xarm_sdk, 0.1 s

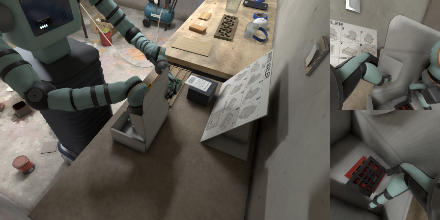R 526 -93 34, -44 -9 -89, 90 -11 -43, 81, tips 13 -11 103, 18 88 105, 4 89 105. L 576 27 151, 15 -85 -50, -98 -9 -15, 5, tips 12 -31 103, 18 -49 104, 4 -50 104. Base. Camera 810 -451 665, -28 60 -75, 87 49 6
right.set_servo_cartesian([526.0, -93.2, 34.2, -154.5, 7.4, 86.5])
right.set_gripper_position(850)
right.move_thumb(12.9, -10.5, 103.2)
right.move_index(17.7, 88.0, 104.6)
right.move_middle(3.8, 89.3, 104.6)
left.set_servo_cartesian([576.3, 26.8, 151.2, -163.2, -58.8, -99.2])
left.set_gripper_position(57)
left.move_thumb(11.8, -31.3, 103.0)
left.move_index(17.6, -49.1, 104.5)
left.move_middle(3.6, -49.6, 104.0)
base.move(0.0, 0.0, 0.0)

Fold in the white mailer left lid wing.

right.set_servo_cartesian([524.5, -94.5, 23.3, -152.1, 7.1, 86.9])
right.move_thumb(12.9, -10.6, 103.5)
right.move_index(18.3, 91.8, 103.0)
right.move_middle(5.8, 111.3, 98.6)
left.set_servo_cartesian([578.5, 26.9, 149.7, -163.5, -58.8, -99.1])
left.set_gripper_position(0)
left.move_thumb(12.1, -34.9, 101.8)
left.move_index(17.4, -46.1, 103.3)
left.move_middle(3.5, -49.6, 103.8)
base.move(-0.1, 0.0, 0.0)
